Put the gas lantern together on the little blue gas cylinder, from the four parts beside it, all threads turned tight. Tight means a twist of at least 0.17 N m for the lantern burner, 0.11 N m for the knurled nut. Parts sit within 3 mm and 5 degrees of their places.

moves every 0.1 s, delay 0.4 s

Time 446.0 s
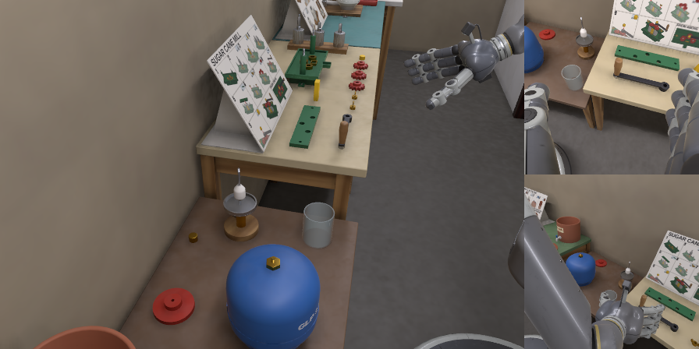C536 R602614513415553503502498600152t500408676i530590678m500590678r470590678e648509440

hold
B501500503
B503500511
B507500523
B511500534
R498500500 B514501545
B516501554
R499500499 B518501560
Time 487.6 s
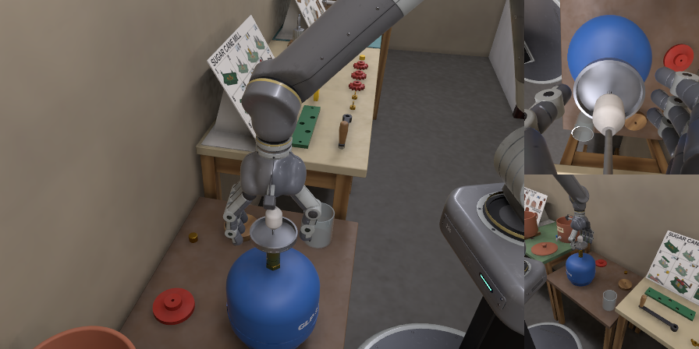C536 R503637404500600500400500494104t500436676i530562678m500562678r470562678e577503394

R501501500500450500500
R501501500500450500500
R501501500500450500500
R500501500500450500500
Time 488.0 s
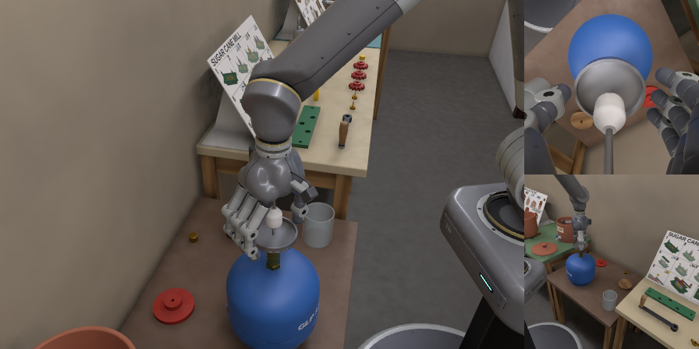C536 R503637404500600500431500427104t500436676i530562678m500562678r470562678e577503396

R501501500500450500500
R501501500500450500500
R501501500500456500500
R501501501500475500500
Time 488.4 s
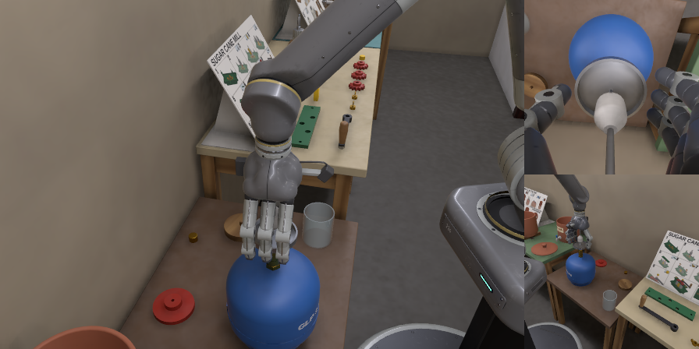C536 R503637404500600500501500400104t500436676i530562678m500562678r470562678e577503398

hold
R500501500
hold
Rt500506500i500494500m500495500r500494500
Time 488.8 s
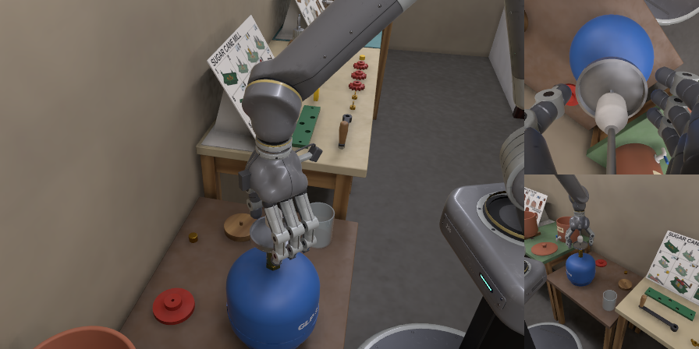C536 R503637404500600500556500417104t500436676i530562678m500562678r470562678e577503400

Rt500512500i500488500m500488500r500488500
R500501500500501500500i500488500m500488500r500488500
R500501500500502500500t500508500i500488500m500488500r500488500
R500501500499505500500t500495500i500501500m500499500r500501500
R500501500499512500500t500501500i500501500m500497500r500501500
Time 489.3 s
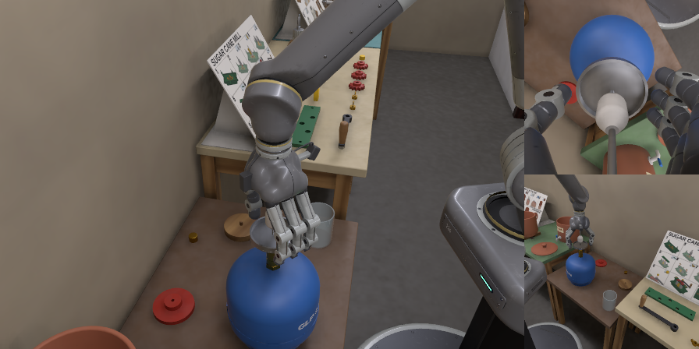C536 R503637404500600500557500418098t500438676i530559678m500560678r470559678e577503400

R500501500500522500500t500507500i500499500m500495500r500499500
R500501500500536500500t500510500i500496500m500493500r500496500
R500501500500547500500
R500501500500551500500t500512499i500493499m500488499r500493499
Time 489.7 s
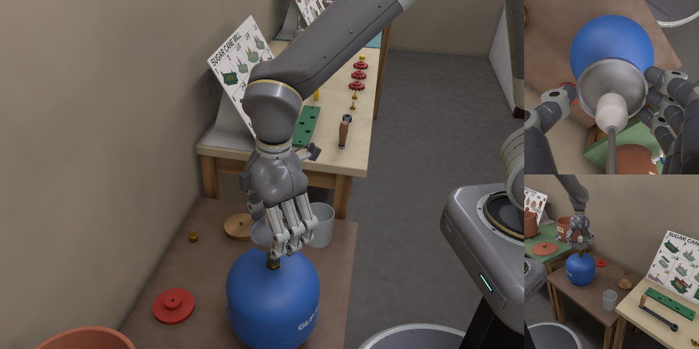C536 R503637404500600500551500414090t500442676i530549678m500555678r470550678e577503400

R500501500500552500500t500512499i500493499
R500501500500552500500t500513498i500493499m500488499r500494499
R500501500500552500500t500513499m500488499r500496500
R499501499500552500500
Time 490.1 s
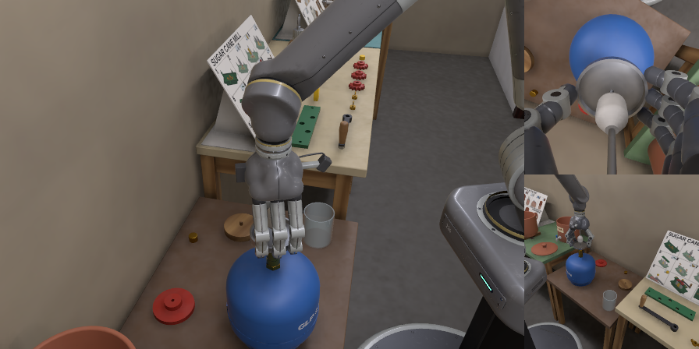C536 R503637404500600500496500400086t500444676i530548678m500554678r470547678e577503398

R499501499500551500500r500497500
R499501499500551500500
R499501499500551500500
R499501499500551500500
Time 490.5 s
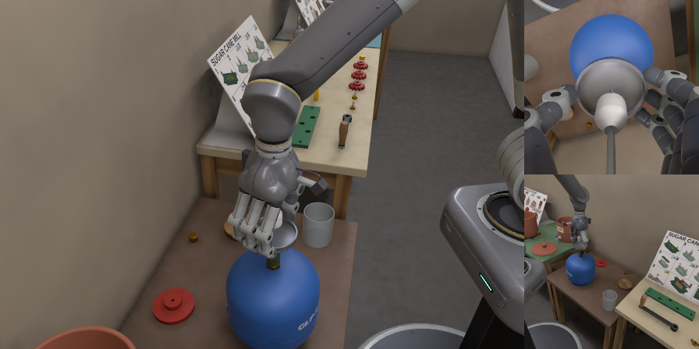C536 R503637404500600500426500433085t500444676i530546678m500553678r470544678e577503395

R499501499500551500500
R499501499500551500500
R498501500500552500500
R498501500500552500500
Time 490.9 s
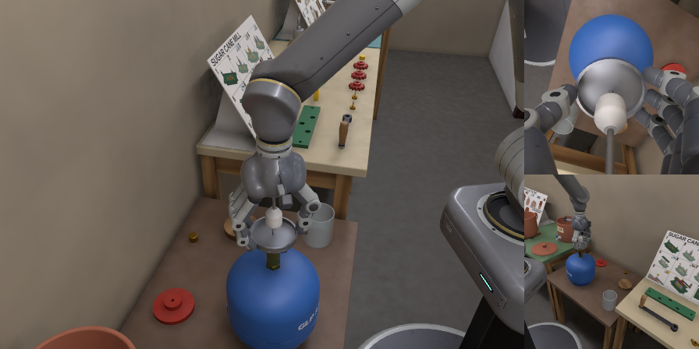C536 R503637404500600500400500505085t500444676i530546678m500552678r470544678e577503393

R498501500500551500500
R498501500500551500500
R498501500500551500500
R498501500500551500500
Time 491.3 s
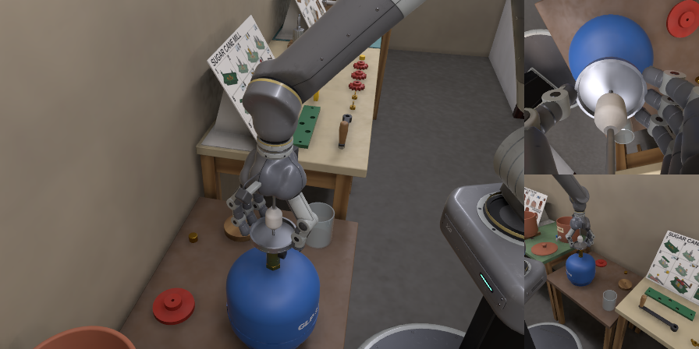C536 R503638404500600500434500575085t500444676i530546678m500552678r470544678e576503390

R498501500500551500500
R498501501500552500500
R498501501500552500500
R498501501500550500500
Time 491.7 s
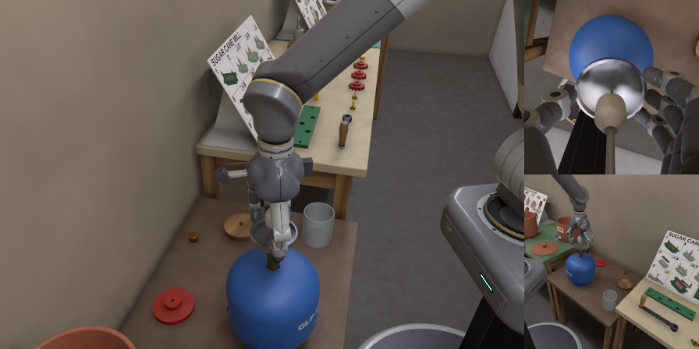C536 R504638404500600500505500600085t500444676i530546678m500552678r470544678e576504387

R498501501500543500500
R499501501500537500500
R500501500500532500500i500498500
R500501499499527500500r500494499
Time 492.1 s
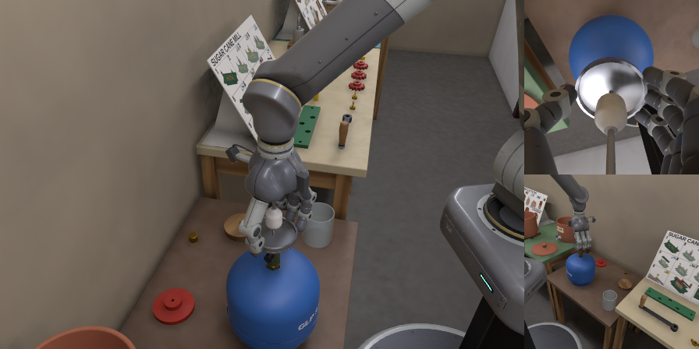C536 R504638404500600500574500567085t500444676i530546678m500553678r470544678e576504384

R500501499499524500500
R500501501500520500500
R500501500500512500500
hold
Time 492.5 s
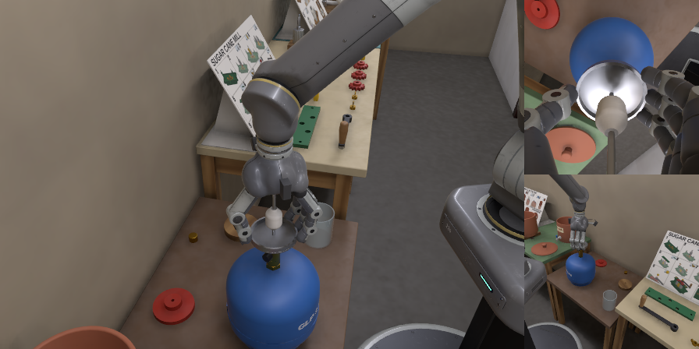C536 R503638404500600501598500522086t500445676i530544678m500554678r470546678e575504381

hold
Rt500509500m500491500r500496500
Rt500503500i500499500m500497500r500499500
Rt500499500i500501500m500501500r500501500
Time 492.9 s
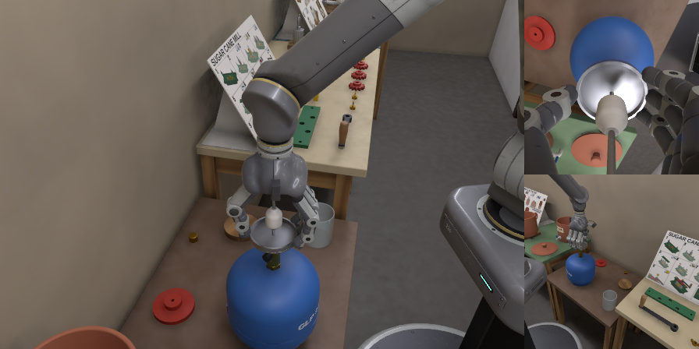C536 R503638404500600500600500501086t500445676i530544678m500554678r470546678e575505380

Rt500498500i500503500m500502500r500502500
Rt500497500i500504500m500503500r500503500
Rt500495500i500506500m500504500r500505500
Rt500490500i500517500m500510500r500514500
Rt500493500i500514500m500506500r500513500
Rt500496500m500503500
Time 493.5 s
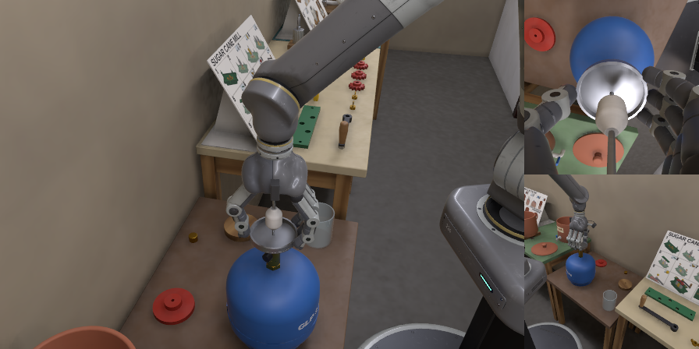C536 R503637404500600500600500500090t500443676i530546678m500556678r470548678e575505380

hold
Rm500499500
hold
R500498500
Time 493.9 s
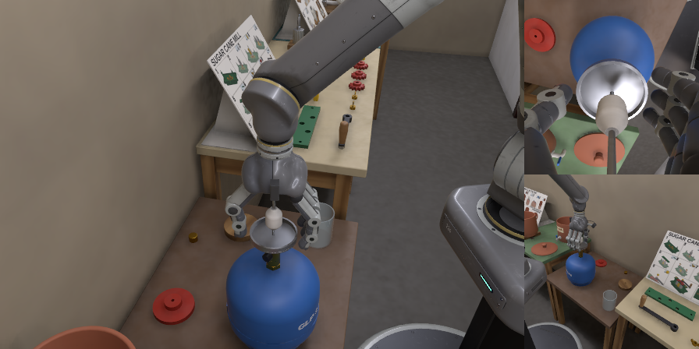C536 R503637404500600500600500499105t500435676i530561678m500563678r470560678e575505380

R500484500500497499500
R500468500500495499500
R500454500500493500500
R500446500500492500500
R501444502500491500500
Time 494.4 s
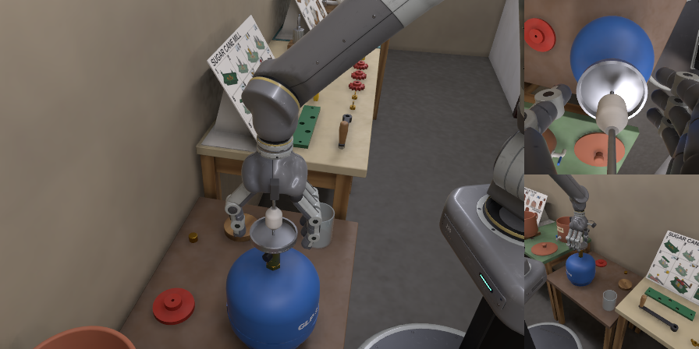C536 R503635404500600500600500500104t500435676i530562678m500563678r470562678e577504381

R504452506501490499500
R512483518502488499500
R519515529503488500500
R521534534503490500500
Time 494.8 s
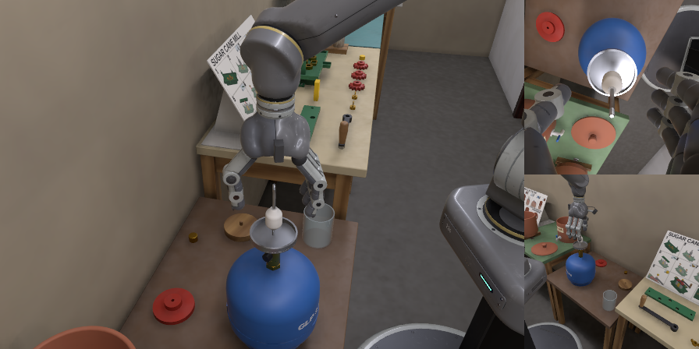C536 R503613404499600500599501512104t500435676i530562678m500563678r470562678e591499388

R521541532503491501500
R521543531504491501500
R521543531504492501500
R521542531504492501500
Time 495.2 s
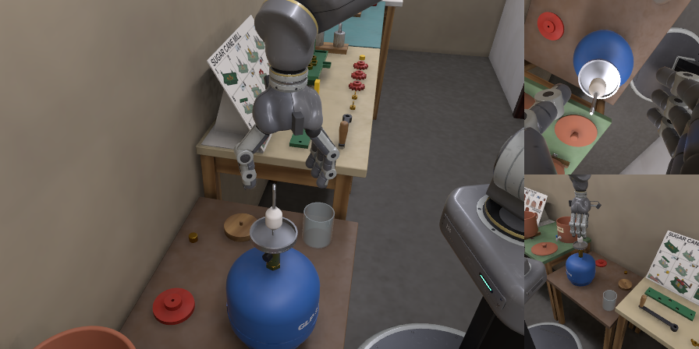C536 R510615415499600504596500528104t500435676i530562678m500563678r470562678e595499391

R521542531504492502500
R521542531504492502500
R520541532504492502500
R518536529503493502500
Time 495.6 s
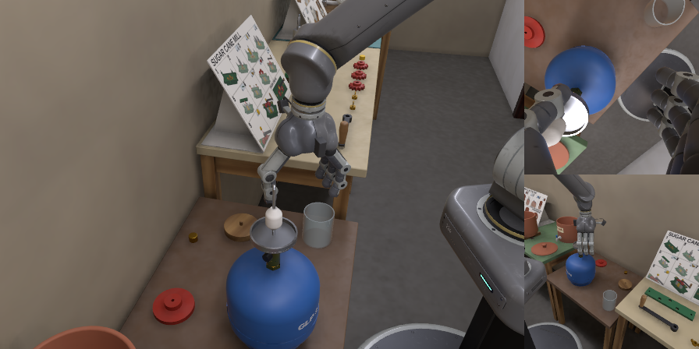C536 R519634429497600508591500541104t500435676i530562678m500563678r470562678e588500390

R516530527503494502500
R514527525503494502500e479510519
R513525524502494502500e480510520
R512523523502495502500e484510525
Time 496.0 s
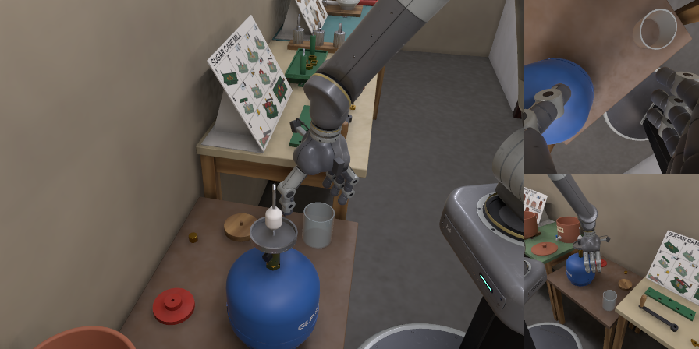C536 R527651442493599512586500551104t500435676i530562678m500563678r470562678e575504394

R512521523502495502500e490509530
R511518520502496501500
R509515517501497501500
R507513516501497501500
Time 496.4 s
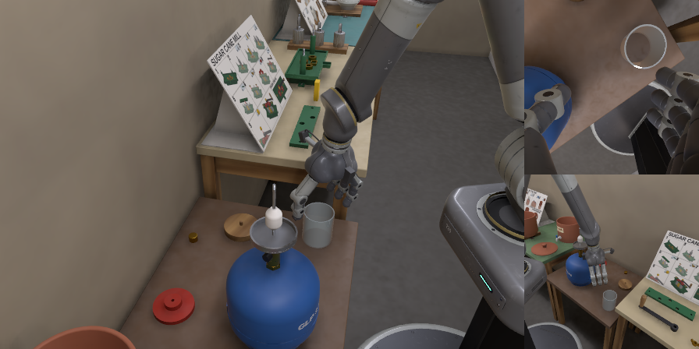C536 R533663453490598514581500559104t500435676i530562678m500563678r470562678e567508403

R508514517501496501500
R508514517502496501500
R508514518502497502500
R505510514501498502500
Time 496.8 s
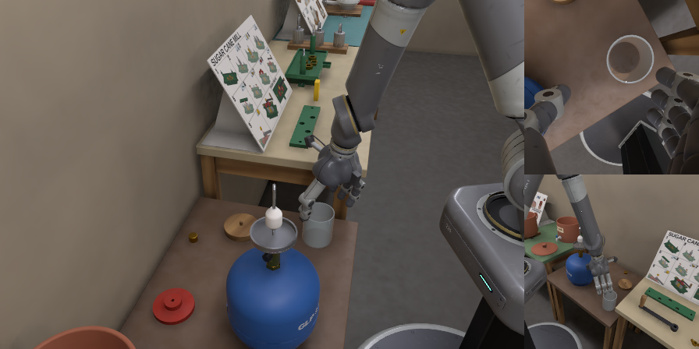C536 R537670462488598516578500563104t500435676i530562678m500563678r470562678e566512417

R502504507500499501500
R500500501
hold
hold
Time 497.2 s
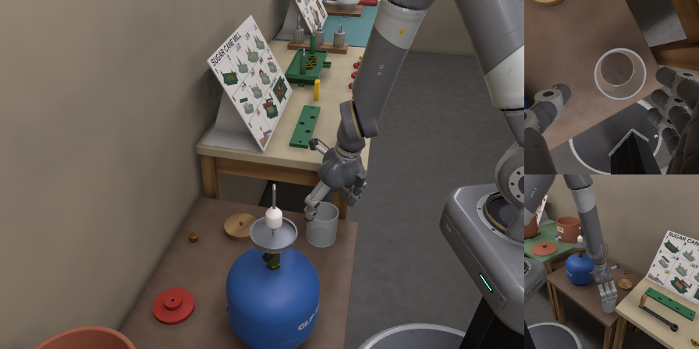C536 R540676469485597517574500567104t500435676i530562678m500563678r470562678e571515433

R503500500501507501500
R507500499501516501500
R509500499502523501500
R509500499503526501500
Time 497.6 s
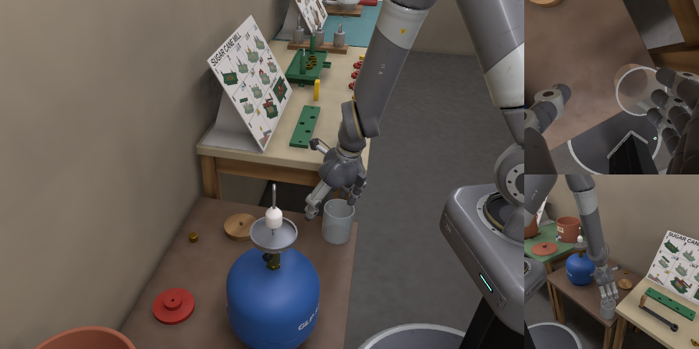C536 R540676469485597517574500567104t500435676i530562678m500563678r470562678e572515433

R511501499503528501500e491500491
R511501499503528501500e488501490
R510501499503525500500e484502486
R508501499503522499500e484503485
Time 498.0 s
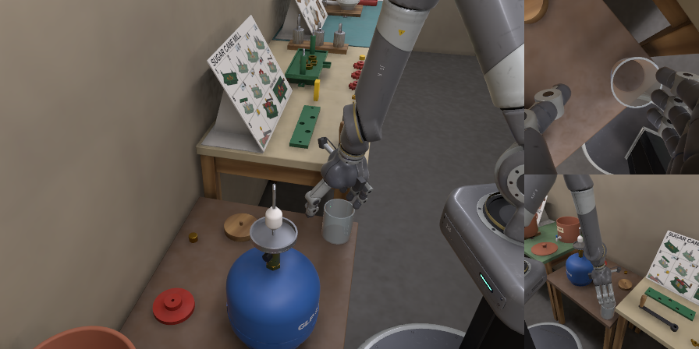C536 R544676469489597523591500541104t500435676i530562678m500563678r470562678e570515430

R506501499502517499500e486503488
R505501499502511500500e490502492
R503500500501506500500e495501496
hold
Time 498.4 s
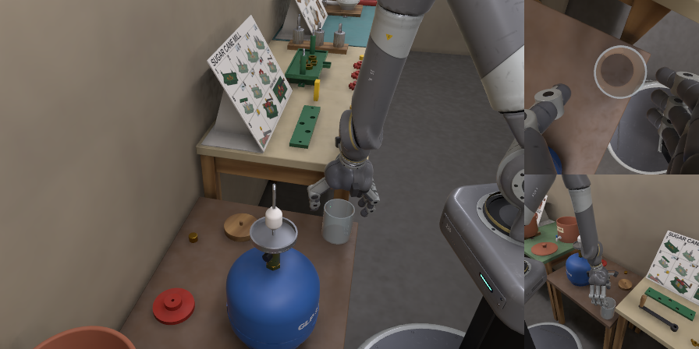C536 R548676469499595530600500503104t500435676i530562678m500563678r470562678e565516425

R500500500
hold
hold
R500513505e496510517
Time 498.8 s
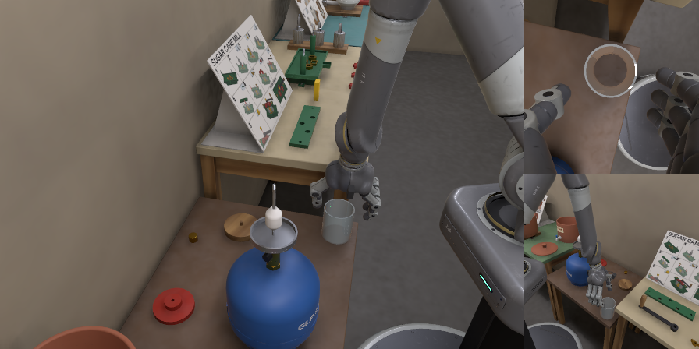C536 R550676469502595531600500491104t500435676i530562678m500563678r470562678e562516423

R501527509e494521535
R500534512e495527543
R500534511e498529543
R500528508e500525535
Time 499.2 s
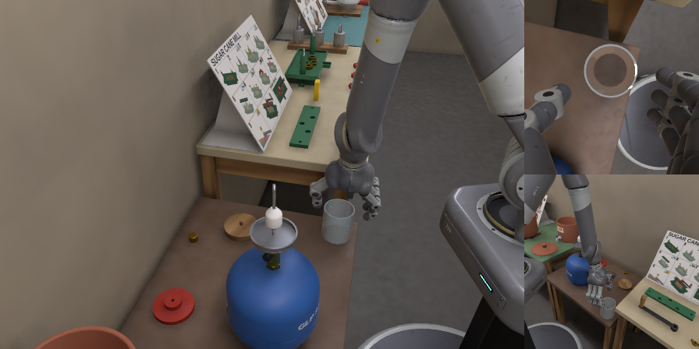C536 R550679470503595531600500492104t500435676i530562678m500563678r470562678e561518426

R500521507e501519526
R500515505e501514518
R500512504e501511513
R500507502e502507508
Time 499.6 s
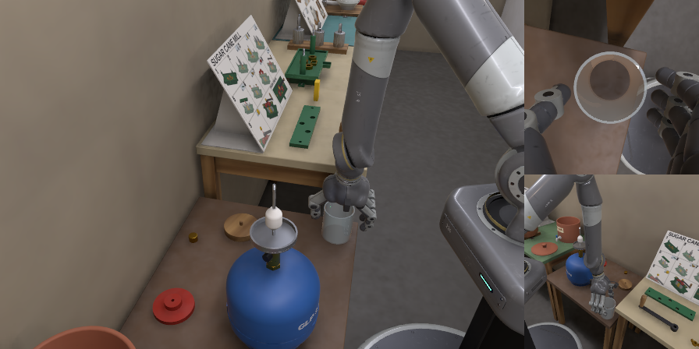C536 R550693474503595531600500492104t500435676i530562678m500563678r470562678e559530443

hold
hold
Rt500504500i500496500m500497500r500496500
Rt500512500i500488500m500488500r500488500
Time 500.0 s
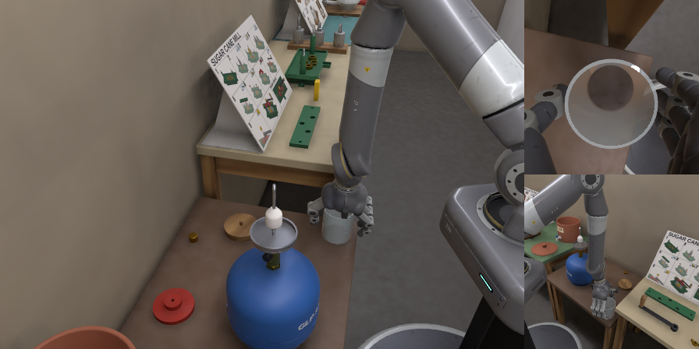C536 R550699476503595531600500492104t500435676i530562678m500563678r470562678e559535449

Ri500487500m500488500r500487500
Rt500509500i500488500m500488500r500488500
Rt500505500i500488500m500488500r500488500
Rt500504500i500488500m500488500r500488500
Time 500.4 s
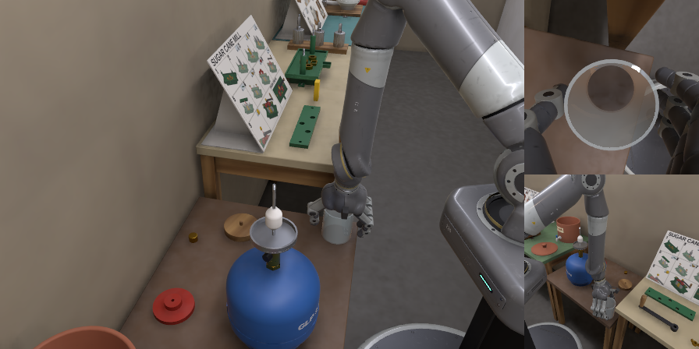C536 R550698476502595531600500492096t500439676i530558678m500558678r470558678e559535449

Rt500493500i500488500m500501500r500488500
R500500500t500506499i500501500m500498499r500501500
Rt500516498i500501499m500495499r500500499
Rt500524497i500498499m500490499r500497499
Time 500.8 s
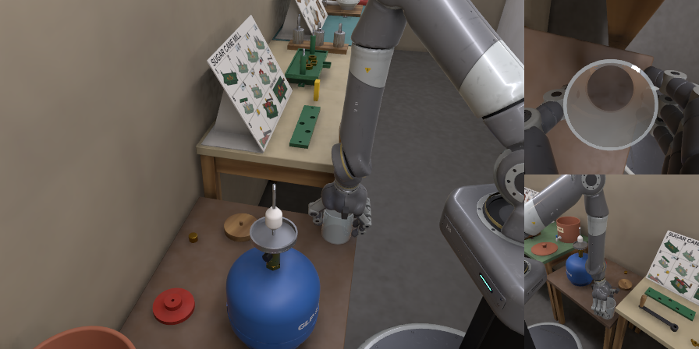C536 R550698476502595531600500492078t500446676i530542678m500547678r470542678e559535449

Rt500519498i500494499m500489499
Rt500520497i500489498m500482498r500490498
hold
Rr500490499
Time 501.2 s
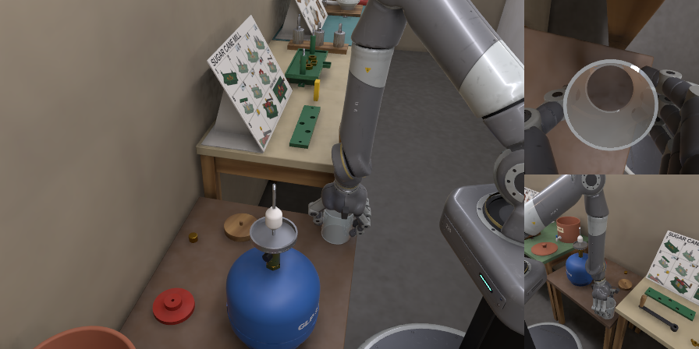C536 R550698476502595531600500492077t500449676i530541678m500549678r470540678e559535449

Ri500490499r500491499
R500498500500499500500
R500488500500494500500
R501474500500488500500
R502460500500482500500
R501451500500477500500
R501447500500474500500
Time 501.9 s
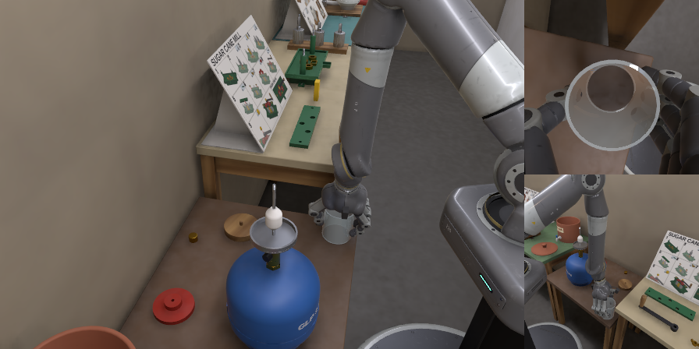C536 R550698476502595531600500494076t500449676i530540678m500549678r470539678e560533448

R501446500500473500500
R499445498500473500500
R496445495500472500500
R493447491499471500500
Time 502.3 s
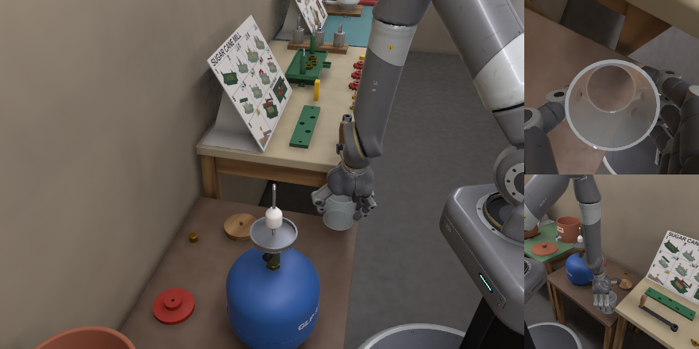C536 R550679476493595530597500524076t500449676i530540678m500549678r470539678e573515434

R491449487499471500500
R488451482500470500500
R485454477500470499500
R481458473499471499500
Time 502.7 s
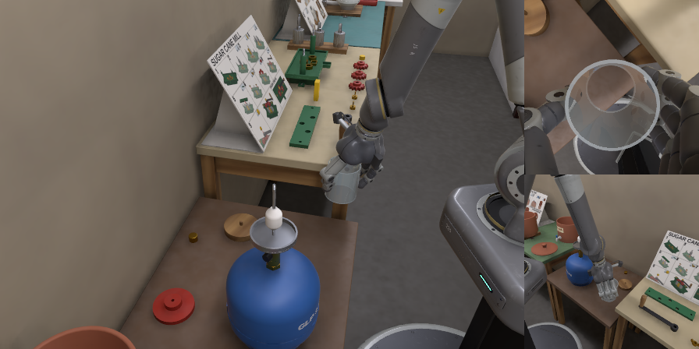C536 R549655474481595525579500562076t500449676i530540678m500549678r470539678e589502413

R477462469499471500500
R475465466499472500500
R474467463499472500500
R473468463499472500500
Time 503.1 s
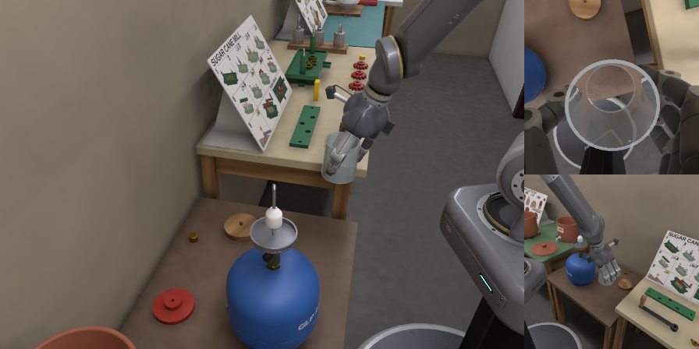C536 R543635465472595515544499590076t500449676i530540678m500549678r470539678e605498398

R473469463499473500500
R472469462499473500500
R472469462499473500500
R472470462498473500500
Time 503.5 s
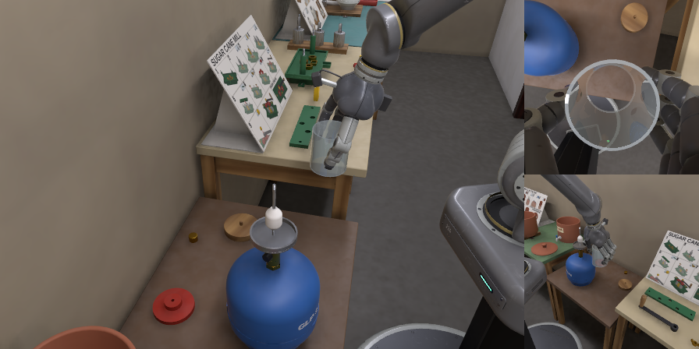C536 R533620449469595502502499600076t500449676i530540678m500549678r470539678e614498391

R472470462498472500500
R471472461499472500500
R471475461499474500500
R474481464499477500500
